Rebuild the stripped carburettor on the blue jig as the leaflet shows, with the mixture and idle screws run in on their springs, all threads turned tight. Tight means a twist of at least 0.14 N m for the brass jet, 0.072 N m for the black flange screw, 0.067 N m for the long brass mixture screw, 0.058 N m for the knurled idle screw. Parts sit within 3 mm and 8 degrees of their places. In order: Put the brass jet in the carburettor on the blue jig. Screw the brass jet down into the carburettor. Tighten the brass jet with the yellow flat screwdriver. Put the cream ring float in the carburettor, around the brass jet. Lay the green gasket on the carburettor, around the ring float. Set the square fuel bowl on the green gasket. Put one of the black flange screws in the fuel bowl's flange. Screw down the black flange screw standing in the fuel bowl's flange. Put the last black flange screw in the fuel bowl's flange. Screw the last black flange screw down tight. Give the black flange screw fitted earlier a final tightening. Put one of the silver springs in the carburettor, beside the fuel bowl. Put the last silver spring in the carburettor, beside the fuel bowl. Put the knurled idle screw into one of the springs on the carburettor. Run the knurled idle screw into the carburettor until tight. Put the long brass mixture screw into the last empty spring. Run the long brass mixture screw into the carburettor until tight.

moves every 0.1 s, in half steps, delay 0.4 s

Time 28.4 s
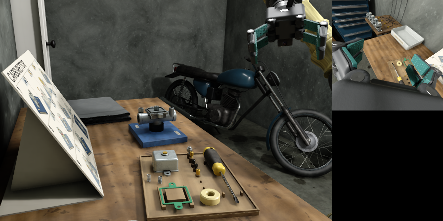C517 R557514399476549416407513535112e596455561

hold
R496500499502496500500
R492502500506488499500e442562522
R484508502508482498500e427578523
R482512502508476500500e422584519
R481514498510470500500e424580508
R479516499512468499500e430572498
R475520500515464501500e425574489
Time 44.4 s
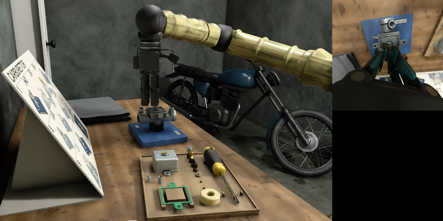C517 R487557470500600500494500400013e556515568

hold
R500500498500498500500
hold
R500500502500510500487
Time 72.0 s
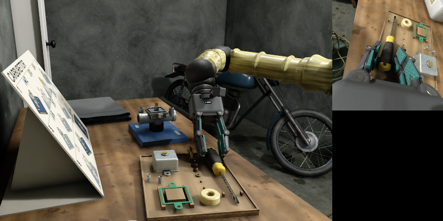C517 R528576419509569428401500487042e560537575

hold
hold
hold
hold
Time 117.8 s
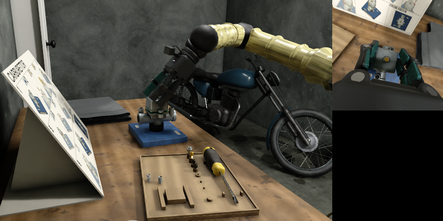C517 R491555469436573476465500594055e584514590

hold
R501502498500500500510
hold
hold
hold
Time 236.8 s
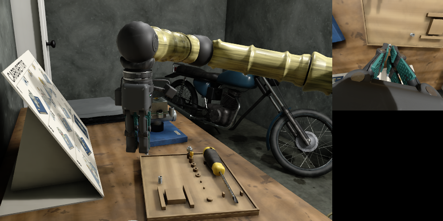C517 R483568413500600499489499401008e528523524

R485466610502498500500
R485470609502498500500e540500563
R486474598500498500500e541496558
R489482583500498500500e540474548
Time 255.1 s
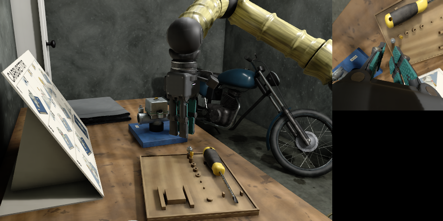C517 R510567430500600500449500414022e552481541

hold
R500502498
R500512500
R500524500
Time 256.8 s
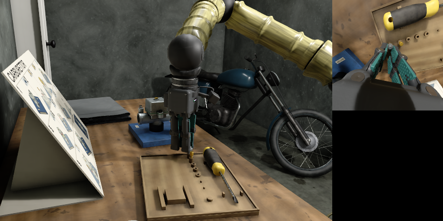C517 R510575428500600500457500410013e548485538

R500478498
R499454502500498500500
R485434516500486500500
R469428534500470500500
R451428555500452500500
R442432567502438500500
R434438575502432501500
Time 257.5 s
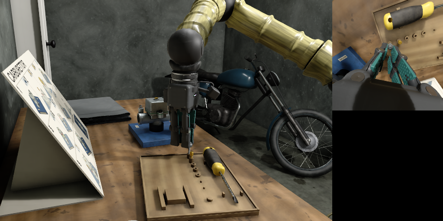C517 R510572427500600500458500409012e549483538

R430446578502428501500
R430456578502428501500
R430464578502428501500
R436478569502434501500
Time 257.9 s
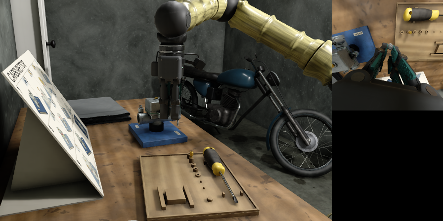C517 R500555438500600500490500400012e553484546

R446494558500446502500
R462514540500462502500
R479528524502478501500
R492534508502490501500
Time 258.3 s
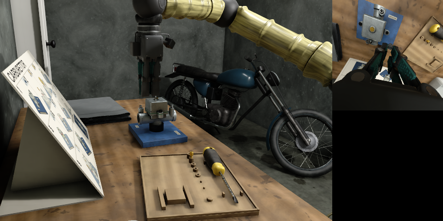C517 R485545456500600500543500410012e555490554

R498532500
R500520498
hold
hold
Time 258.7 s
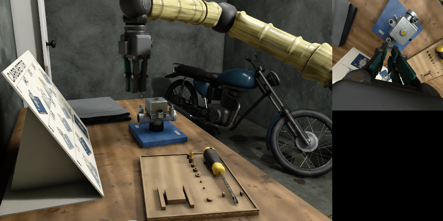C517 R477546465500600499567500426012e555495557

hold
R500498500500508500500
R500500500500516500500
R500500500500518498500
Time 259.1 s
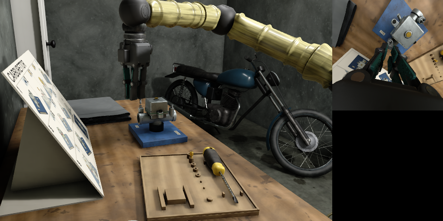C517 R476551465499600500569500427012e555496557

R500500500500516500500
R498502500500510500500
R500506500
R500510500
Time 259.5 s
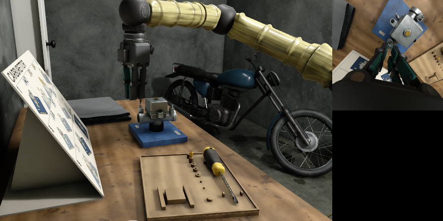C517 R476551466499600500564500423012e555496557

R500510500
hold
R500508500
hold
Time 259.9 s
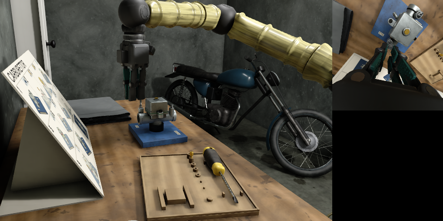C517 R476552466500600500558500419012e555496557

hold
R500500500
R502492500
R502490500
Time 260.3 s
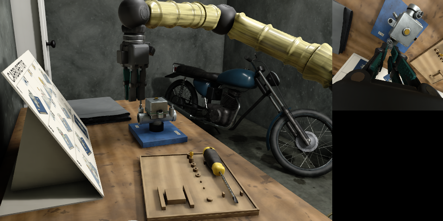C517 R476552466500600500558500419012e555496557

hold
hold
hold
R500500500500502500500
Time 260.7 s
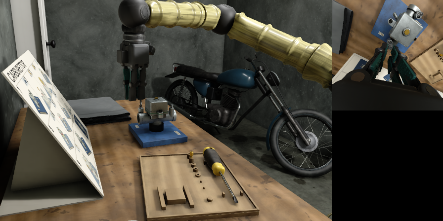C517 R476552466500600500558500419012e555496557

R498500500500504500500
R498504499
R500508498
R502510500
R502508500
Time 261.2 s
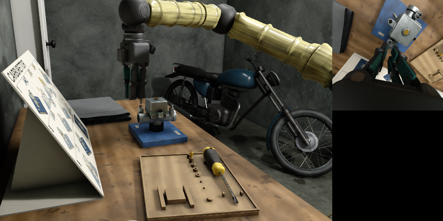C517 R476551466500600500558500419012e555496557

R500508500
hold
R500508500
hold
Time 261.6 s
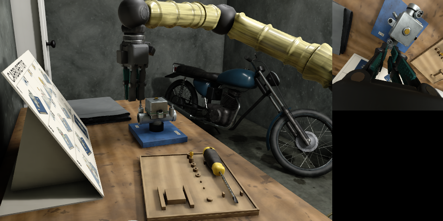C517 R476552466500600500557500418012e555496557

R500506500
R500500500
R502492500
R502490500
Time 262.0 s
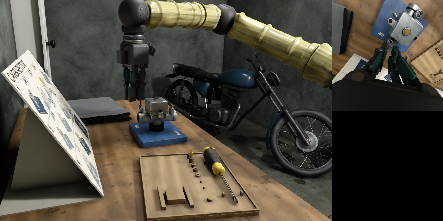C517 R476552466500600500557500418012e555496557

hold
hold
hold
hold
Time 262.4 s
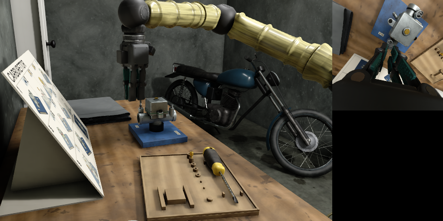C517 R476552466500600500557500418012e555496557

R501500498
R501504496
R500508498
R500510500
R500510500
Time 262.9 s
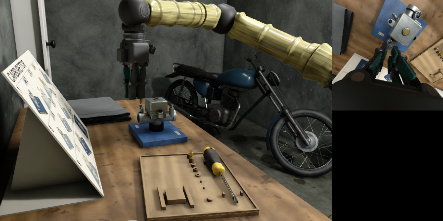C517 R476551466500600500557500418012e555496557

hold
hold
R500500500
R500492502
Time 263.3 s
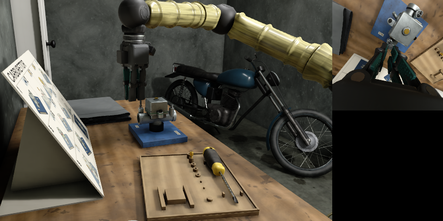C517 R476552466500600500557500418012e555496557

R500490502
hold
R501498498
hold
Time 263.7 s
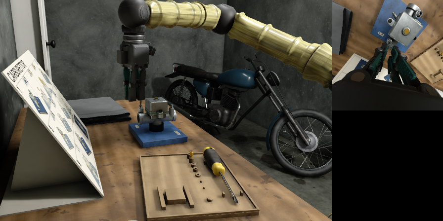C517 R476552466500600500557500418012e555496557

hold
hold
R500500500
R498500500500498500500
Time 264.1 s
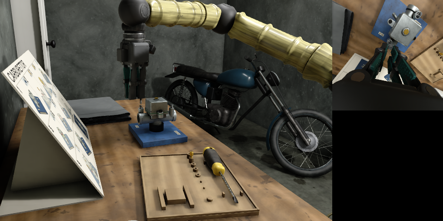C517 R476551466500600500557500418012e555496557

R498504500
R500508500
R500510500
R500510498
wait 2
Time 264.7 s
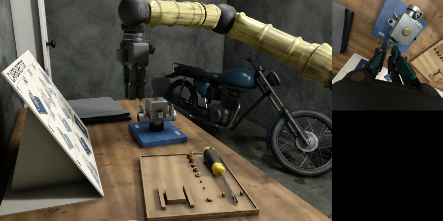C517 R475552466500600500558500418012e555496557

R502498500
hold
hold
R500506498
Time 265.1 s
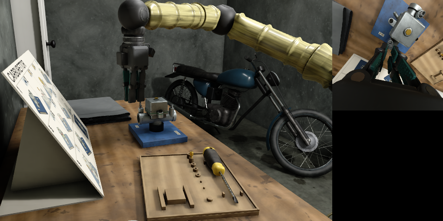C517 R475554466500600500558500418012e555496557

R500514498
R500518500
R502514500
R502508500
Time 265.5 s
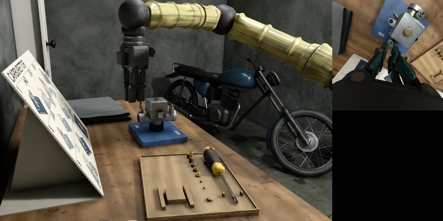C517 R475553466500600500558500418012e555496557

hold
hold
R498504507500546500500
R493504514500590500500
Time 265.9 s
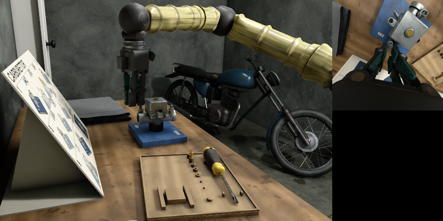C517 R475557466499600500558500418013e554498558

R496504517500608498500
R500504518500608498500
R501500514500580500500
R501496506500538500500
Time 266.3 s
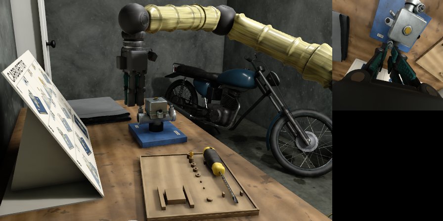C517 R475557467500600500537500407012e555497558

R500494502
hold
hold
R500496498
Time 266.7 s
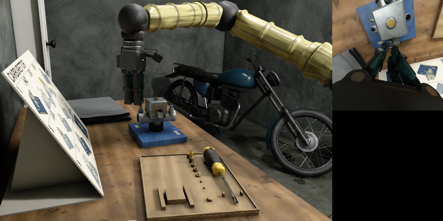C517 R475557470500600500476500403012e557493558

R500498498500500500510
R500498500500500500506
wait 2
R501502498500492500500
R500500490500456500500
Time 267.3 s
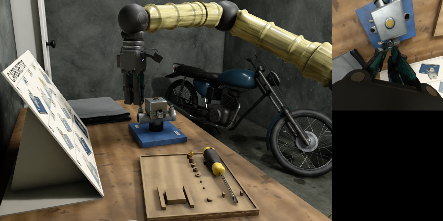C517 R475557470500600500472500404012e557493558

R498500482500416502500
R499502480500396502500
R506504480502392500500
R505502485502420500500
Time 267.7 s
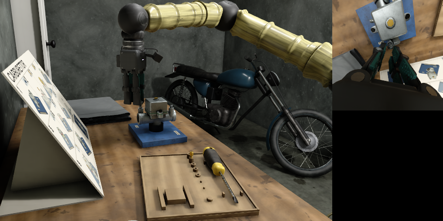C517 R475557470500600500475500403018e557493558

R502502491500464500500
R501500498500492500500
hold
R500500500500500500481
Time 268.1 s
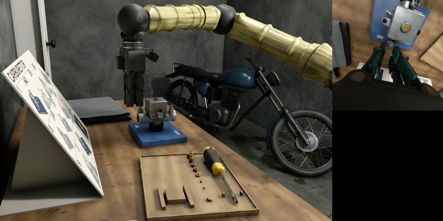C517 R475557467500600500534500406018e555497557

R499500504500528500500
R497498513500572500500
R496498519500600500500e510488506
R501498520500610500500
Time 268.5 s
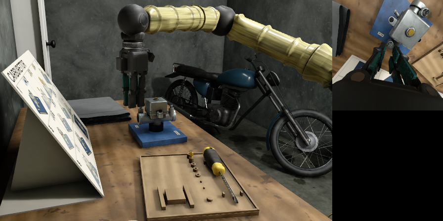C517 R475557466500600500557500418018e554497557

R502498516500582500506
R502498500500502500500
R503498485500428500500
R503500479502396500500
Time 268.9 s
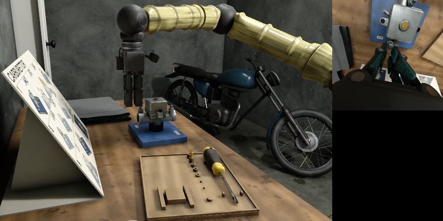C517 R474557468500600500516500401012e555496558

R506500480502398501482
R502500493500466500500
R498500509500550500500
R496500517500598500500
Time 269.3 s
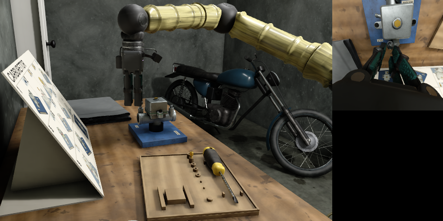C517 R474557469500600500499500400018e556495558

R499498521500610500500
R501498514500568500506
R501498496500482500500
R500498484500418500500
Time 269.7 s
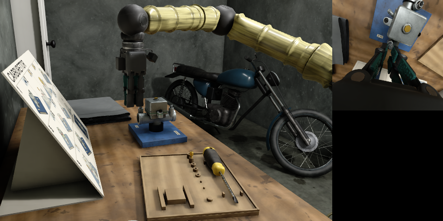C517 R475557467500600500540500409012e555496558

R503500479502394500500
R506500482502406500482
R501500496500482500500
R496500511500564500500
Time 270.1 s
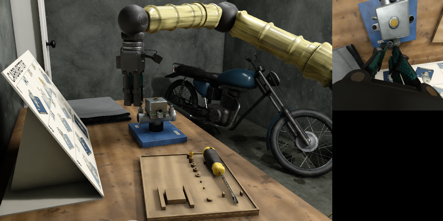C517 R474557470500600500486500401018e556494558

R496500519500600500500
R501500520500608500506e514488509
R500500510500554500500
R501498494500466500500
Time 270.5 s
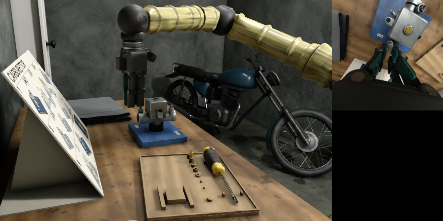C517 R475557467500600500544500410013e554497557

R502498481502410500500
R505500478502394501500
R505500485500418502481
R500500500500498500500
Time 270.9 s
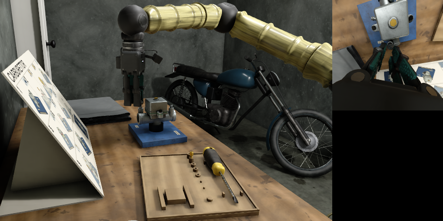C517 R474557470500600500484500401019e557495559

R495498514500574500500
R496498519500604500500
R501498520498604500506
R500498508500538500500
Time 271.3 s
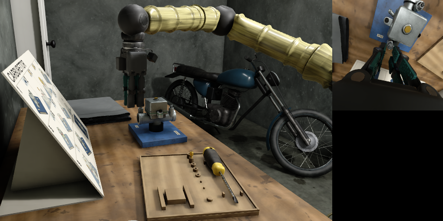C517 R475557466500600500548500412014e554498558

R500498490502452500500
R501500477502404500500
R505500478502392500500
R505498488500430500481
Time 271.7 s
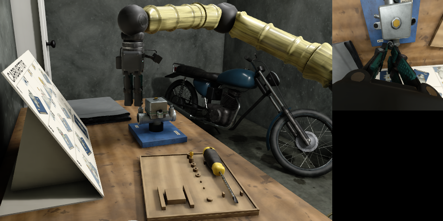C517 R474558470500600500486500401016e557494559

R500500502500516500500
R495500514500584500500
R496500519500606500500
R500500518500594500506
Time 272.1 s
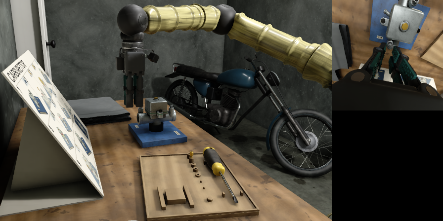C517 R475557467500600500539500408018e555497557

R501500504500518500500
R499500488500438500500
R501498479502400500500
R505500478502394501481e485524497
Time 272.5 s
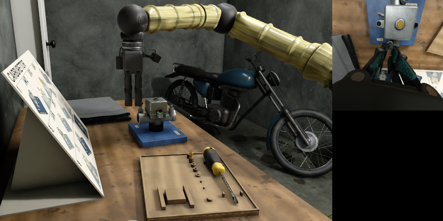C517 R474557468500600500510500400012e556494558

R504498489500448502500
R499500506500534500500
R498500517500590498500
R499500521498608499500
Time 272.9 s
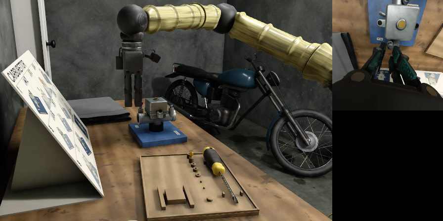C517 R474557468500600500524500403019e555496557

R502500516500584500506
R502498500500502500500
R501498485502430500500
R504500481502398500500
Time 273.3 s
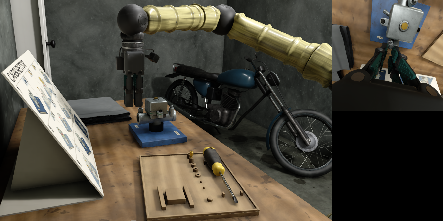C517 R474557468500600500517500401012e555496558

R506500480500398502481
R502500493500466502500
R496500509500552500500
R496498517500596498500
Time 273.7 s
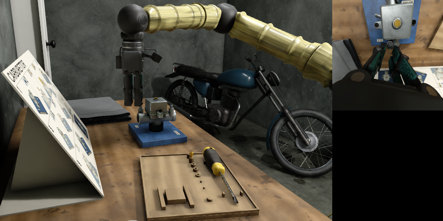C517 R474557469500600500499500400019e555495558

R499498521500608500500
R501498514500568500506
R501498496500482500500
R500498484502418500500
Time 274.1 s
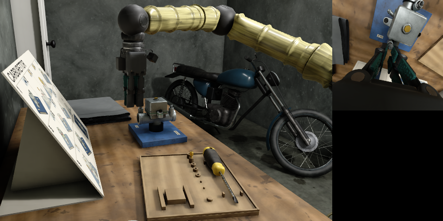C517 R475557467500600500532500405012e555496558

R503500479502396500500
R506498482500406500482
R501498498500482502500
R496500511500562500500e505496503
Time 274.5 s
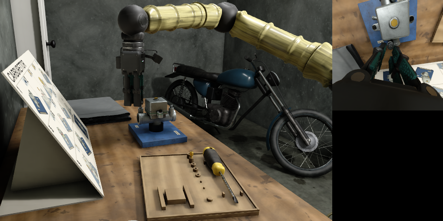C517 R474557469500600500494500400018e556494558

R496500517500602500500
R499500521500608500506
R500500510500552500500
R501500494500464500500
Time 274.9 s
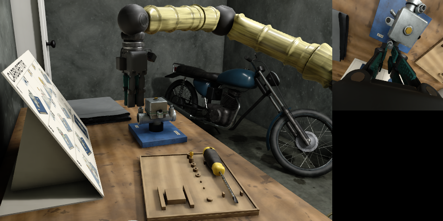C517 R475557467500600500544500410013e555497558

R500500482502410500500
R503500479502392501500
R506498484500418502481
R502500500500500500500
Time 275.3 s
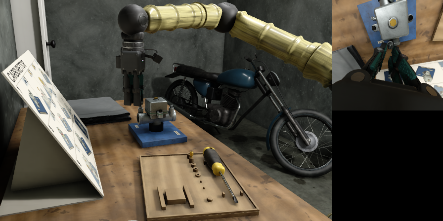C517 R474557470500600500483500402016e557494559

R495500514500574498500
R496500519500604500500
R500500518500602500506
R499500506500536500500
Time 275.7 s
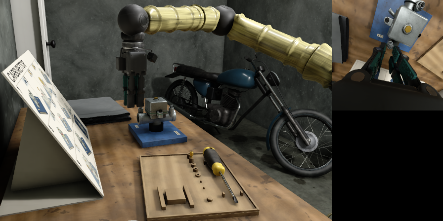C517 R475557467500600500543500410019e554498558

R500498490500450500500
R502498481502404500500
R506500480502394501500
R505500486500434502481
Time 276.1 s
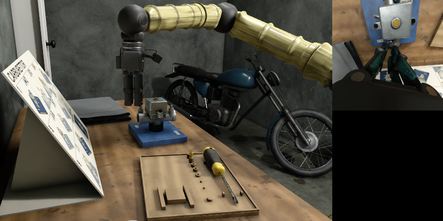C517 R474557470500600500486500401013e557494558

R499500502500518500500
R495498515500582500500e507492504
R496498519500604500500
R500498518498594500506
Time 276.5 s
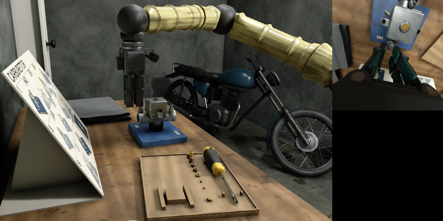C517 R475557467500600500540500408019e555497558

R501498504500520500500
R499498488502438500500
R501500479502400500500
R505500478500392500500
